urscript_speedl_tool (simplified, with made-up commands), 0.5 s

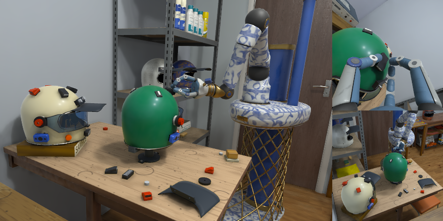R 44 107 1004, -96 -7 -27, -20 -51 84, 23, tips 0 -23 145, 9 8 141, -13 20 144. Base. Camera 429, 1 21 98, 100 -5 0

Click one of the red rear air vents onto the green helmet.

speedl(in_tool([0.006, 0.003, -0.007, 0.00, 0.00, 0.00]), a=5)
rq_move(192)
set_thumb([0.000, -0.006, 0.005])
set_index([0.023, 0.009, 0.011])
set_middle([-0.015, -0.011, 0.004])
set_base([0.000, 0.000, 0.000])
